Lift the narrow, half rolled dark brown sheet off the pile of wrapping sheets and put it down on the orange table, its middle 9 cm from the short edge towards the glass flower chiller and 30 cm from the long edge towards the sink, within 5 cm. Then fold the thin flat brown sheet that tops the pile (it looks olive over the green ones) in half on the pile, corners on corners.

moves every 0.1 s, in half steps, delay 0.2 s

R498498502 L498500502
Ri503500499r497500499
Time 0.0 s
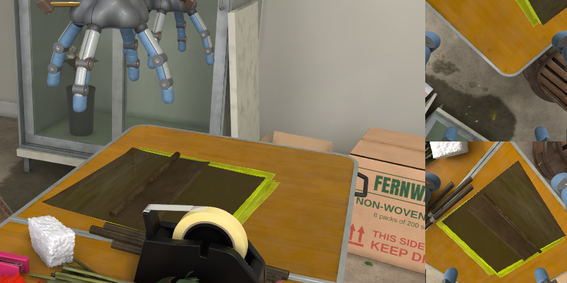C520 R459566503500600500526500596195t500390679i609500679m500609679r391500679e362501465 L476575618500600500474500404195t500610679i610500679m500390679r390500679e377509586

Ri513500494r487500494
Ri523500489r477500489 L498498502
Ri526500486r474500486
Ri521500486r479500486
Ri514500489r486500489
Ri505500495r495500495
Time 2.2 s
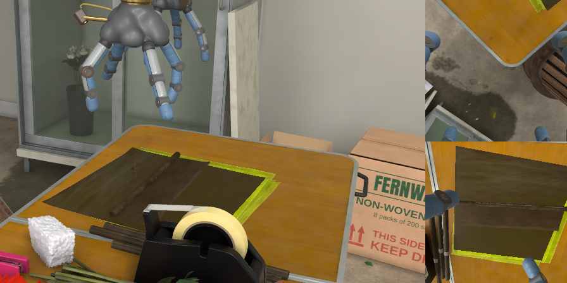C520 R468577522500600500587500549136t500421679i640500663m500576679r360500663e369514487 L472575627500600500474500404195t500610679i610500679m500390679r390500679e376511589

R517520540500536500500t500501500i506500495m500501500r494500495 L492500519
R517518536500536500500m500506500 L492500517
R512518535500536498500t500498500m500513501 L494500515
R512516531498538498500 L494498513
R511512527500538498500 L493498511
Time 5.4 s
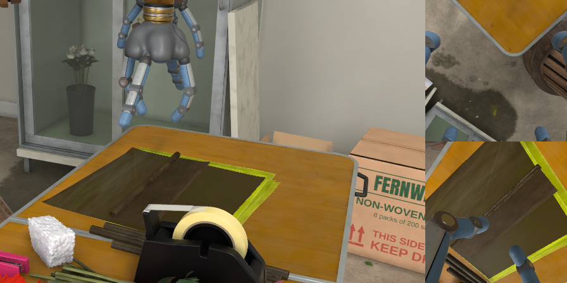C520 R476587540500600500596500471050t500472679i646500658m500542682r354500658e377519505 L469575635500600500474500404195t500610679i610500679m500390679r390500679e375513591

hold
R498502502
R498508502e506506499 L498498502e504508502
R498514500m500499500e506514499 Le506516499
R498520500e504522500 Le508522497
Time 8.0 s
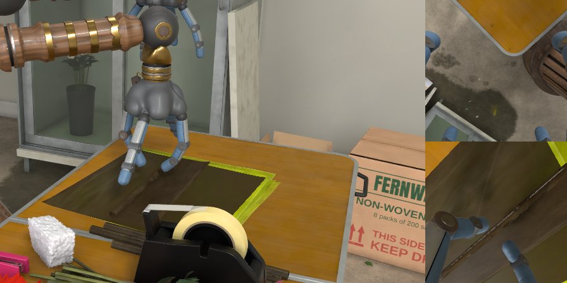C520 R476616540500600500596500471035t500473679i646500658m500527679r354500658e377548505 L469574635500600500474500404195t500610679i610500679m500390679r390500679e383538588

R502510500
R502510500
R500510500
R498508502
R498510502
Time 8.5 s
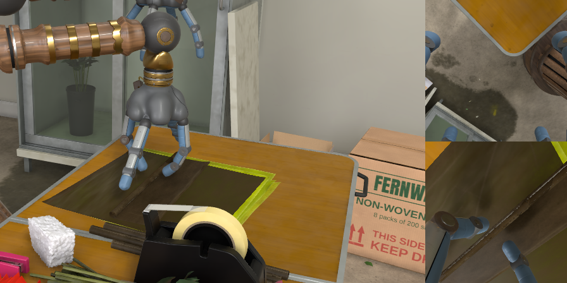C520 R477618539500600500595500470035t500473679i646500658m500527679r354500658e378548506 L469574635500600500474500404195t500610679i610500679m500390679r390500679e383538588

R498510500
R498510500
R498510502
R498510502
R498498500
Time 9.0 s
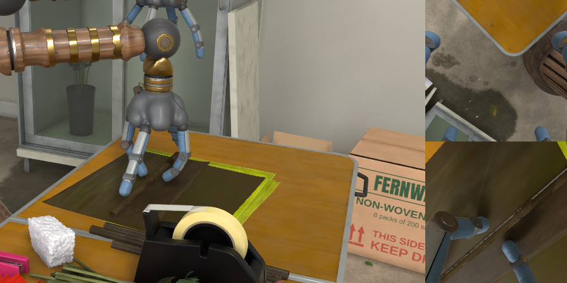C520 R477621539500600500595500470035t500473679i646500658m500527679r354500658e378548506 L469574635500600500474500404195t500610679i610500679m500390679r390500679e383538588

hold
hold
hold
hold
hold
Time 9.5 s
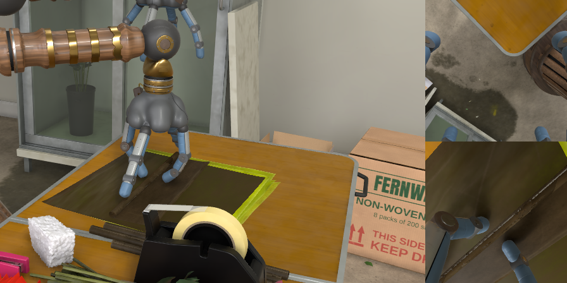C520 R477622539500600500595500470034t500473679i646500658m500526679r354500658e378548506 L469574635500600500474500404195t500610679i610500679m500390679r390500679e383538588

R498496502
R498492502
hold
hold
hold
Rt500512500m500492500
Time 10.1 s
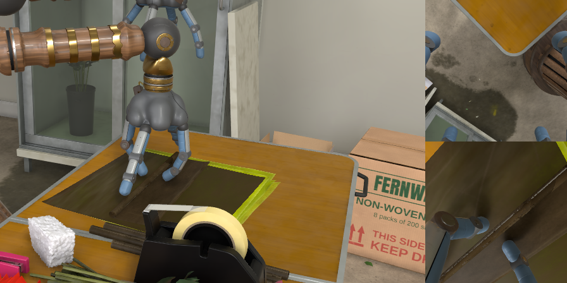C520 R477621539500600500595500470035t500473679i646500658m500527679r354500658e378548506 L469574635500600500474500404195t500610679i610500679m500390679r390500679e383538588

hold
Rt500513500m500492500
Rt500513497m500492500
Rm500491499
Rm500489497
Rm500489496
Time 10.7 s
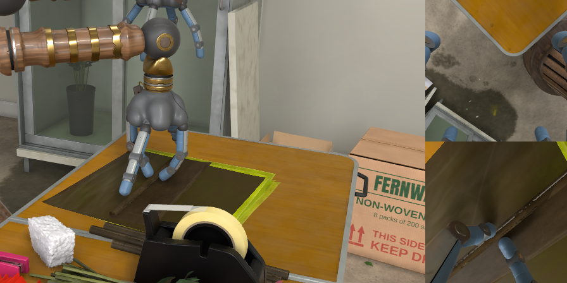C520 R477621539500600500595500470010t500489679i646500658m500518680r354500658e378548506 L469574635500600500474500404195t500610679i610500679m500390679r390500679e383538588

hold
hold
hold
R498482502
R498462502
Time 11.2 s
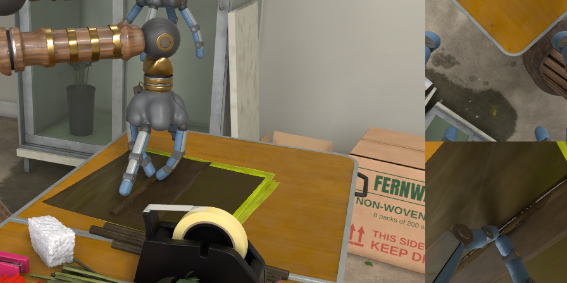C520 R477621539500600500595500470001t500492678i646500658m500512680r354500658e378548506 L469574635500600500474500404195t500610679i610500679m500390679r390500679e383538588

R498448500
R500440502
R503434506500492500500
R505430511500482500500e530478478
R515436522500472500500
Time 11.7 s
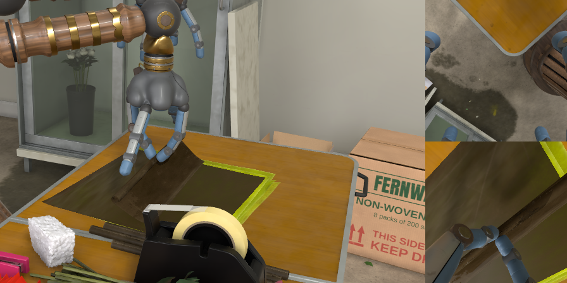C520 R477609539500600500596500471001t500492678i646500658m500512680r354500658e378548505 L469574635500600500474500404195t500610679i610500679m500390679r390500679e383538588

R524446535500466500500
R530462545500462502500
R530474545500464502500
R518486528500478500500
hold
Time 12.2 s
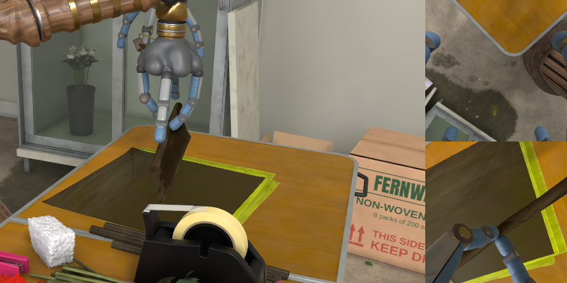C520 R483595548500600500600500500001t500492678i646500658m500512680r354500658e389540502 L469574635500600500474500404195t500610679i610500679m500390679r390500679e383539588

hold
hold
hold
hold
hold
